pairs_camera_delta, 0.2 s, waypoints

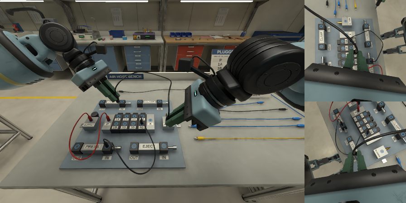R 54 53 293, -55 53 64, 25 -63 73, 12. L -138 -18 371, 56 72 42, -27 63 -73, 12. Base. Head -1 41. Camera 429, 0 -76 -65

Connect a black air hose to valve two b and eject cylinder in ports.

R: position x=+0 y=+33 z=+27 rotation rx=+0.0 ry=+0.0 rz=+0.0 grip=-12 | L: position x=+1 y=+33 z=+28 rotation rx=+0.0 ry=+0.0 rz=-0.1 grip=-12
